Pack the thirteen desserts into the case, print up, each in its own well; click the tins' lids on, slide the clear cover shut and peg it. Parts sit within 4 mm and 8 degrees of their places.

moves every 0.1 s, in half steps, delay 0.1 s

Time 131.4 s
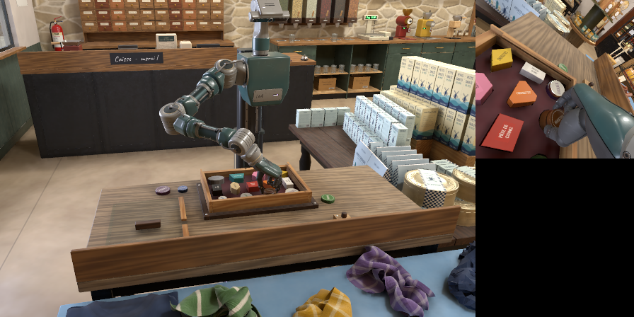C524 R530663546501600500600499504019t515523624i514570625m506546562r490543555l478542550e441611591

R501500506m500500501l500499500
R501500509
R500500512
R500500512
hold
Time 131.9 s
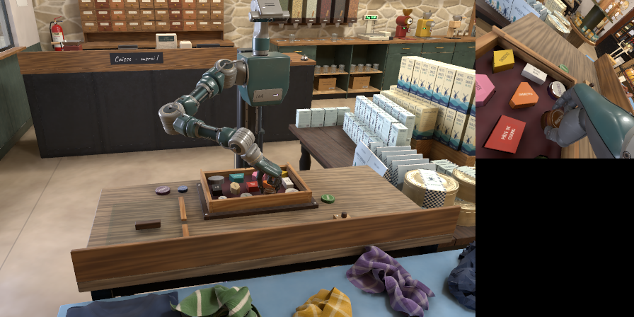C524 R530664548501600500600499504020t514522624i515570625m506546562r490543555l477542550e440611592

hold
hold
R500508504t502516496i502485496r500500501
R500514504t502512498i502489498
R500512504t501504499i501496499r499500500
Rt500499500i500501500r500500499
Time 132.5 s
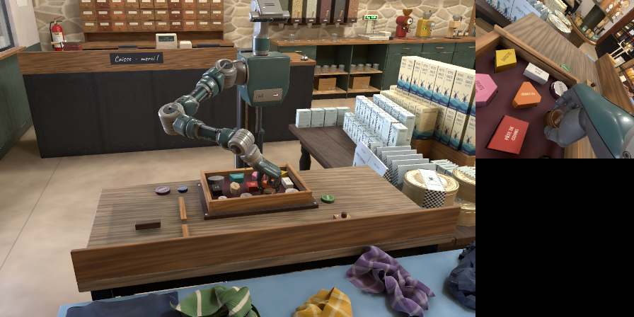C524 R530665548501600500600499504020t514522624i515570625m506546562r490543556l477542550e440611592

Rt500499500
Rt500498500i500501500
Rt500498500i500502500
Rt500494500i500506500m500499502r500499502l500499501
Rt501493500i500508500m500498506r500499504l500499503
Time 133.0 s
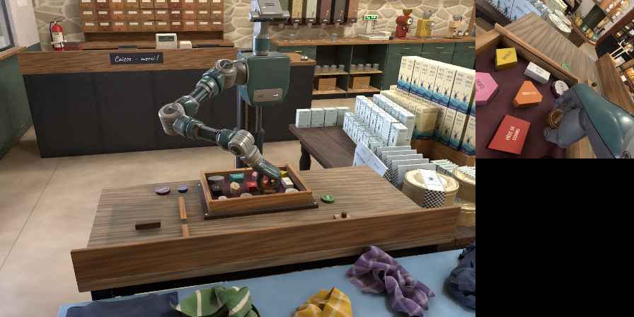C524 R530666548501600500600499504024t514520624i515572625m506546562r490543555l477542550e440612592

Rm500498507r500498507l501498506
Rm500499507r500498506l501500504
Rt501499500m500500506r500497504l501500502
Rr500499503l501500502
Rm500500503
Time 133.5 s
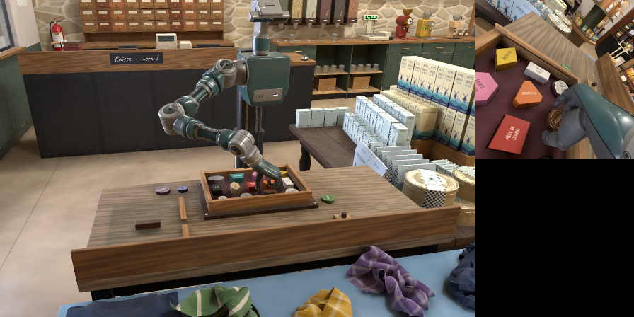C524 R530666548501600500600499504034t515513624i515580625m506543571r490540562l478540555e440612592

Rr500500502l500500502
Rr500500502l500500502
hold
R503498501
R502494496l500499501
R502492492
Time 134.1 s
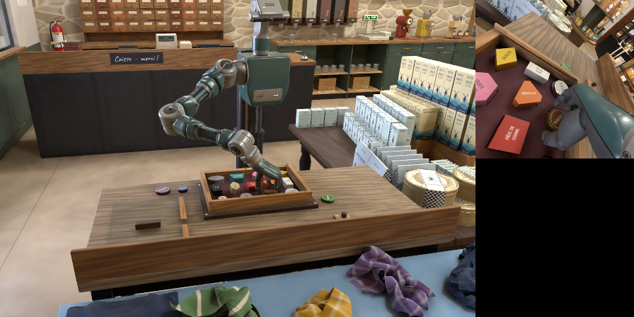C524 R530666548501600500600499504034t515513624i515580625m506543574r490540566l478540558e440612592

R501494490
R500496488
hold
R502498499
hold
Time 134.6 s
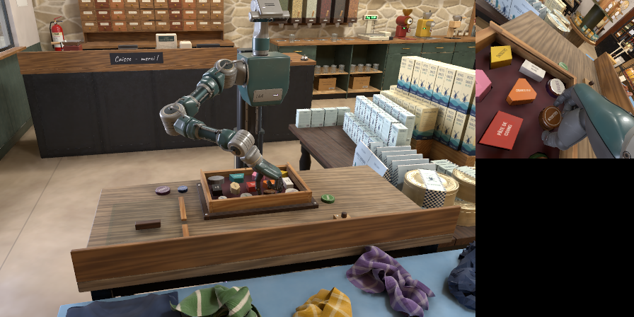C524 R530665545501600500600499504034t515513624i515580625m506543574r490540566l478539559e441611591

hold
R502498503493500500500
R501496506486500499500
R501494509477500497500
R499494510472500496500
R501494509475500496500
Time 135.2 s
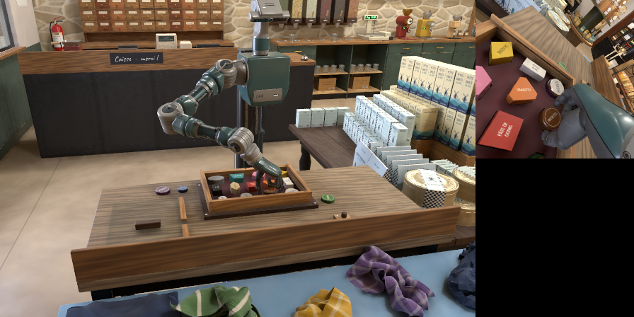C524 R530664546502599488600498504034t515513624i515580625m506543574r490540566l478539559e439611593

R501496506482500497500
R503498505490500499500
hold
hold
Rt500503500i500497500
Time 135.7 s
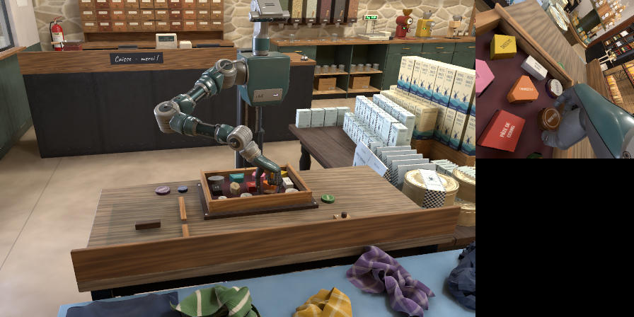C524 R530663546504597477600497504034t515513624i515580625m506543574r490540566l478539559e435611596

Rt500509500i500492500
Rt500502500i500498500
Rt501509499i501491499m500500499r500501499l501500499
Rt500499500i500496500m500500501r500501500l501500500
Rt500498500i500495500
Rt500506499i500494499m500501500
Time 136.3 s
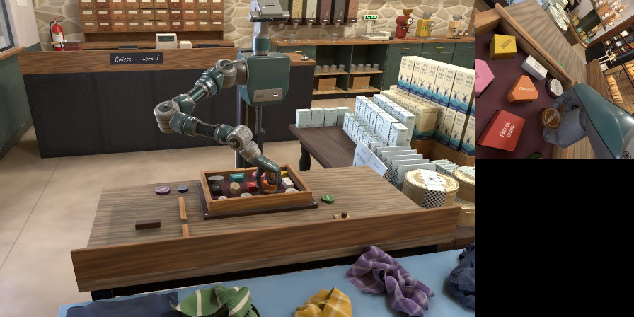C524 R530663546504597477600497504025t515518624i516574625m506543574r490540565l479539559e435611596

Rt501517497i501486497m500500497r500500497l500500498
Rt502524495i503479494
Rm500500497l501500497
Rt502523495i503477494m500500497r500500497l501501497
Rm500500497
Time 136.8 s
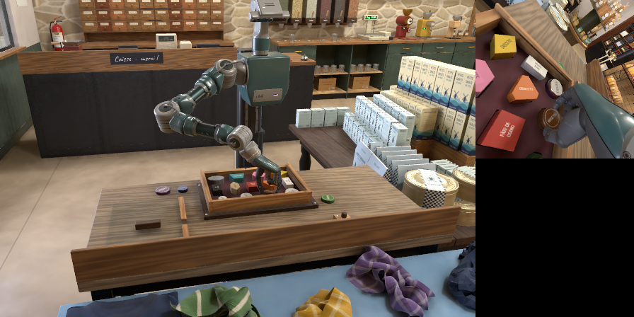C524 R530663546504597477600497504023t515519624i516572625m506543571r490540563l479539557e435611596

Rm500500497r500500497l500500498
Rm500500497r500500497l500500498
R501498502
R501496502505500501500m500500497r500501497l500501498
R502492499513500502500
R502488496523500503500m500500497e519494482
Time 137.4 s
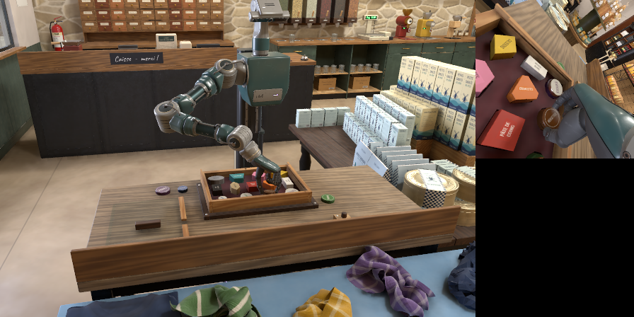C524 R530663546503597478600497504023t515519624i516572625m506544566r491541558l479540553e435611595

R504488495527500502500m500501498r499501499l500501499e523490477
R504490495525500504500e523494480
R502492499518500503500
R501494502510500501500m500501499r500501499
hold
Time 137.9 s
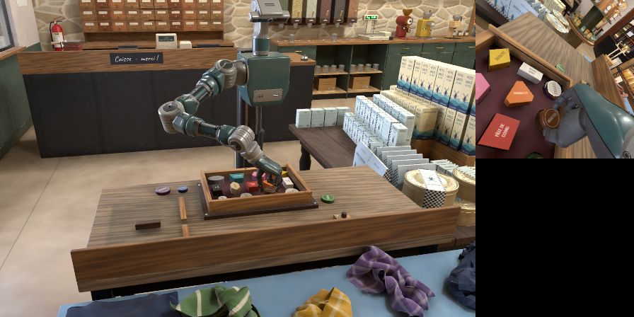C524 R530661545501600498600499504023t515519624i516572625m506544563r490542557l478541551e440609591

hold
hold
R503506501
R504512500
R503516501
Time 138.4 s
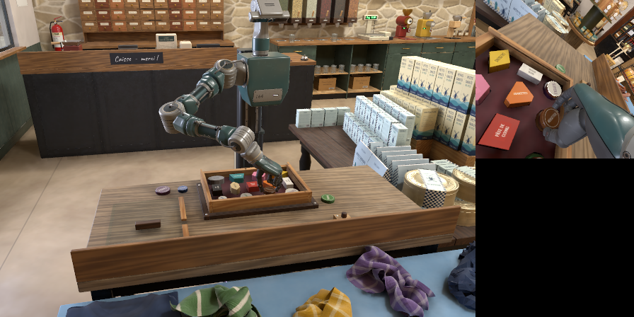C524 R530662545501600499600499503024t515519624i516572625m506545562r490543556l478541551e441609590

R501514502
R499510503
hold
hold
hold
hold
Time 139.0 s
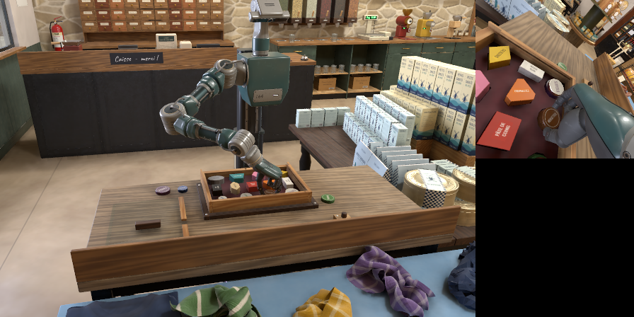C524 R530664545501600499600499503024t515519624i516572625m506545562r490543556l478541551e441611591

R501502502t504528493i503474492m500500501
R501504502t505540485i505463484
R502506503t505541484i505461483
R502510503t505542484i506460482
R502512503
R502514503
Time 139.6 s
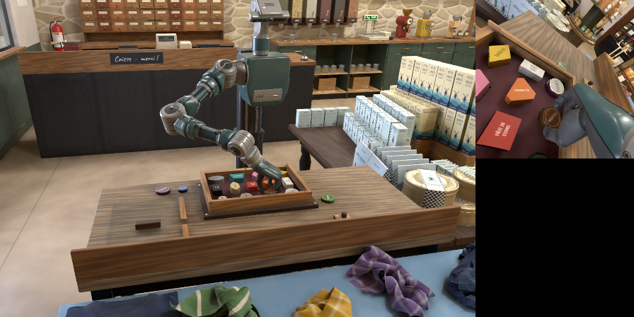C524 R530665545501600499600499503023t516521624i515571625m506545563r490543556l478541551e441611591

R501516502
hold
R499508503
R500500504
R500490504t502542483i507461483m500500499
R502484503
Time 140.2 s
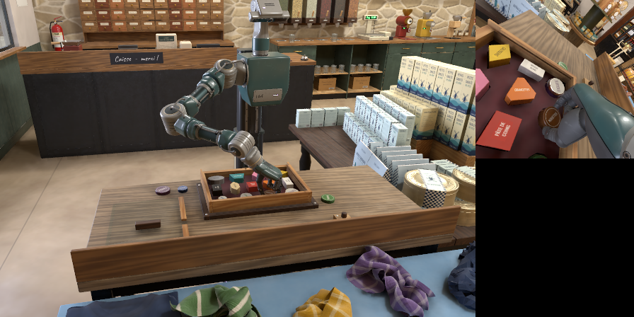C524 R531665545501600499600499503023t517520624i514571625m506545563r490543556l478541551e442611591

R501484502
hold
hold
hold
hold
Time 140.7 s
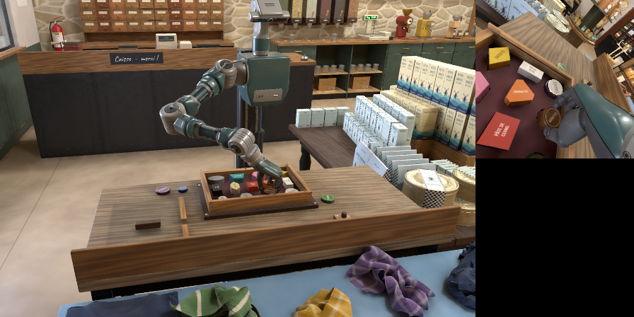C524 R530663545501600499600499503022t514521624i516571625m506545562r490543556l478541551e441611591

R502508503t504532490i504469489
R502514503t501511498i501489498
R502512503t500499500i498500500
Ri496501500
Rt501499500i499502500
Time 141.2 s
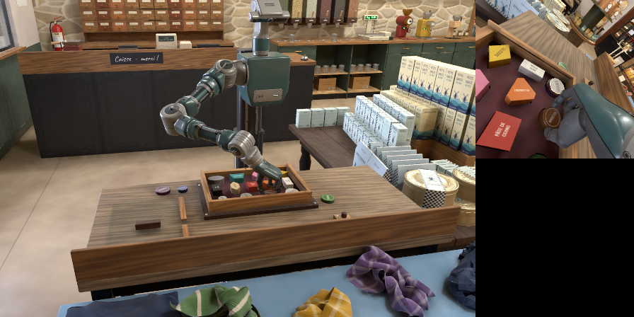C524 R531665545501600499600499503024t513519624i517572625m506545562r490543556l478541551e442611591

R501498502t501499500i500502500
R502480503t501494500i500506500m500499502r500499501l500499501
R507460503t501495500m500499505r500498503l501498502
R531442505500508500500t501492500i499509500m500498507r500498506l500498505
R562442507500516500500t501493500i499509500m500499507l500500504
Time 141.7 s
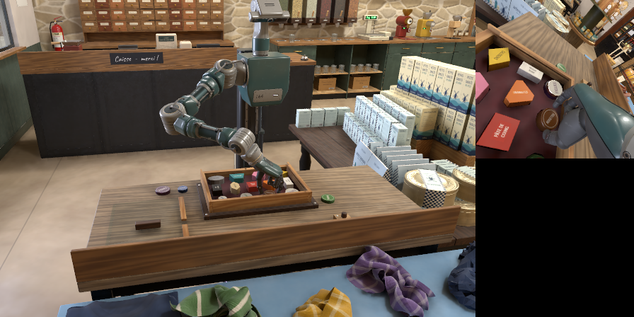C524 R531661545501600499600499503032t514514624i516578626m506544564r490541557l478540552e441610590

R592460510500522500500i499506500m500500506l500500503
R608486513500524500500t500498500i500502500m500500505r500500502e563498465
R616498515498524501500r500500502l500500502e575502465
R615498513498524501500r500500502
R616498515499526498500r500500502
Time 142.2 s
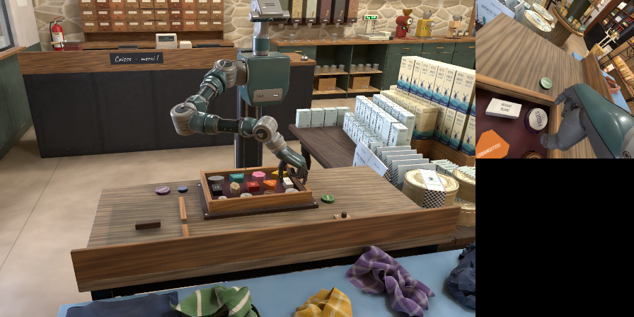C524 R554653547501600500599499485042t515508624i515586626m506543574r490540563l478540557e455609582

R613502514499526498500r500500502l501500501
R606518514497524499500r500500502l501500501
R593534512497522499500
R559544509499516498500l500499501
R525544506
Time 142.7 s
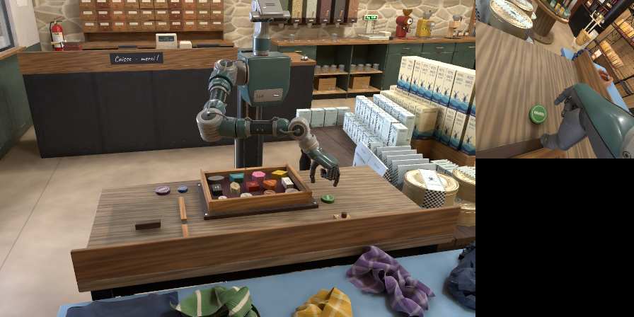C524 R582657550501600499593499464042t515508624i515586626m506543574r490540566l479540559e479613578

R504530502
hold
hold
hold
R502516503498500501500
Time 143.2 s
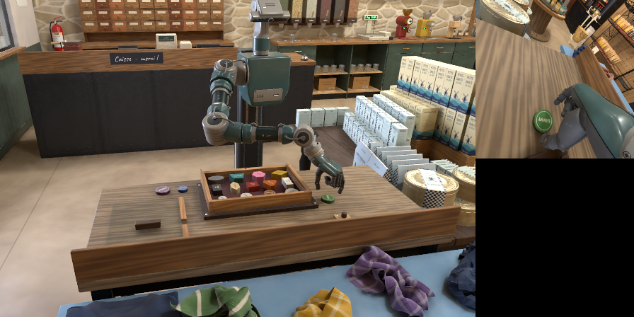C524 R585663550502600499592498461042t515508624i515586626m506543574r490540566l478539559e481617579

R500534504t500502500i500498500
R500544504t500508500i500492500
R500540504t500512500i500489500
R500526504t500511500i500489500
Rt500502500i500497500
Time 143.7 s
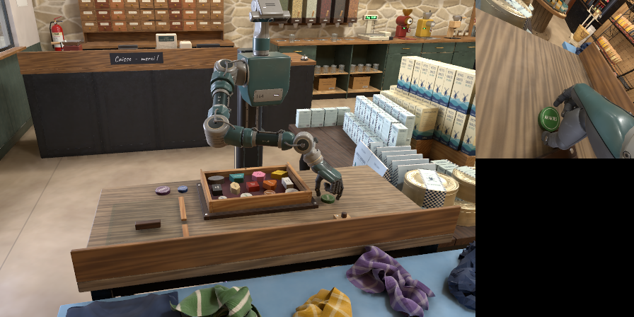C524 R585671550501600499592499461032t515514624i515579626m506543574r490540566l478539559e482620581

R501500502t501509498i501490498m500500498r500500498l501501498
Rt502518497i502481496m500500497r500500497
Rt502522496i502479495m500500497l501500497
Rt501524495i502477495m500500497r500500497l500500498
Rm500500497r500500497l500500498
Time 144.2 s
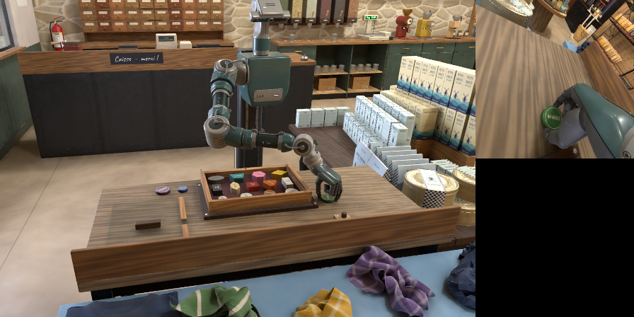C524 R585672550501600499592498461027t515517624i515575625m506543571r490540563l479539557e482621581

Rm500500497r500500497l500500498
R501496502m500500497r500500497l501501498
R501480502e499486494
R498458501m500500497r500501497l500501498e496476489
R489430502500496500500e486466485
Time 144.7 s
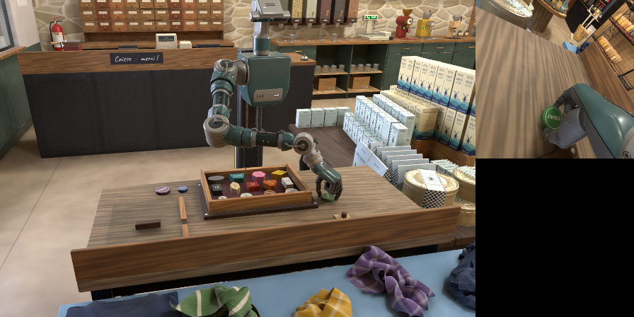C524 R585669550501600499592498461026t515518624i514575625m506543567r490540559l479540554e482620581

R474414499500492500500m500500497l500500498e472460484
R440428494500488500500
R411458490501484502500m500501498r499501499l500501499
R391484488501482502500
R388494488500482500500
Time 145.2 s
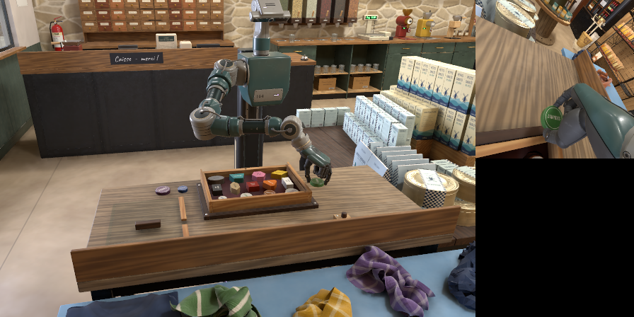C524 R570654549501600498596499470027t515518624i514575625m506544563r490541557l479541552e470611578

R388500488502482499500m500501500r500501499
R388500488503482501500
R388498488501482502500
R389498489501482502500e427480534
R389500489501482502500e433478535
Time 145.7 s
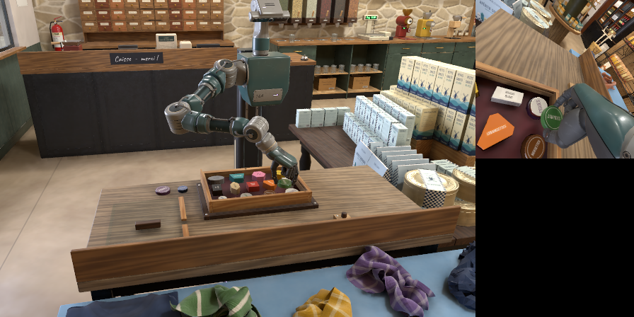C524 R540653545501600499599499486027t515518624i514575625m506545563r490542556l478542551e447608586

R388500488501482502500
R391508488500482500500
R401516489500484500500
R431526494501488502500
R463532496501492502500
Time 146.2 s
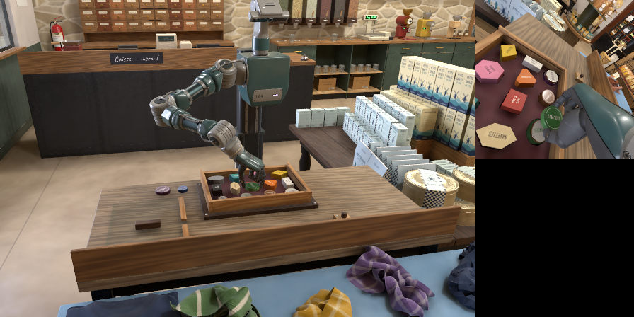C524 R512656541501600499600499501027t515518624i514575625m506545563r490542556l478542551e432604596

R487524501
hold
hold
hold
R502508503
R503518505
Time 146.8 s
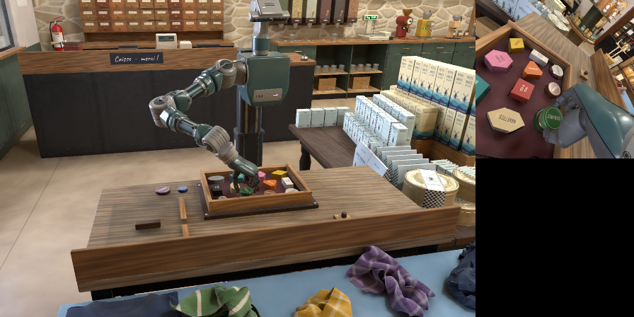C524 R509660541501600499600499504027t515518624i514575625m506545563r490542556l478542551e430605597

R501524506
R501520506
R502512503
hold
hold
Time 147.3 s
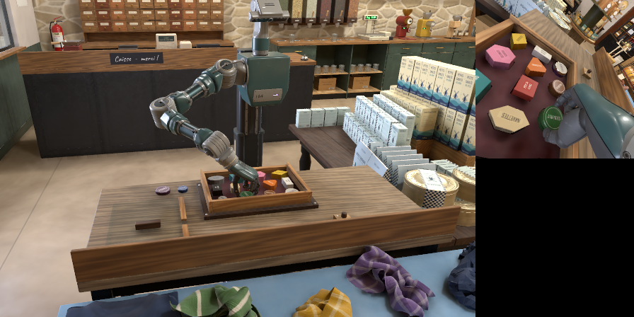C524 R509665541501600499600499504027t515518624i514575625m506545563r490542556l478542551e431607598

hold
R501502502t502534490i505466489r500501500
R501504502t503541485i506460484
R502508503t503543484i506459483
R502510503i506459483
R500514504t505542485r500500499l500500499
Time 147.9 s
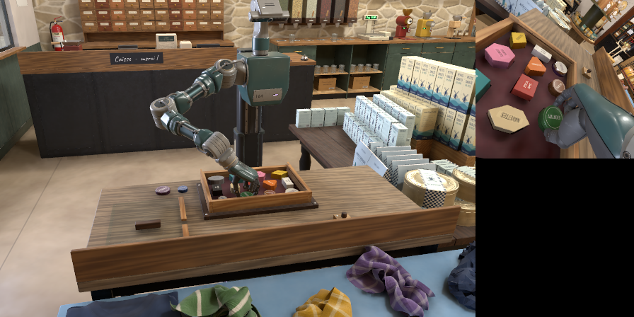C524 R509665541501600499600499503026t512519624i518575625m506545563r490543556l478542551e431608598

R500516504
R499518503t508542484
hold
R499510503
R500502504t509542484
R502494503
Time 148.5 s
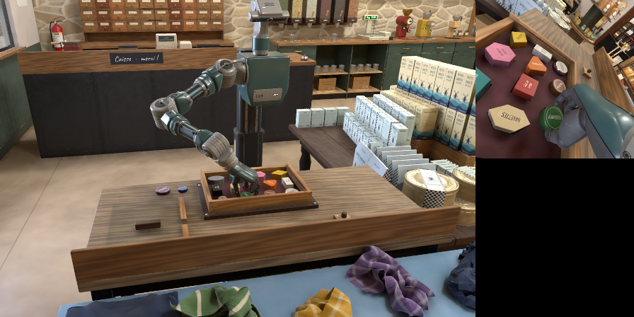C524 R509666541501600499600499503026t511519624i517574625m506545563r490543556l478542551e431608598

R502488503
R500488504
R500490504t507536488i503465488m500500499
Rt506528493i501473493m500501498r499501499l500501499
Rt506521496i499480496
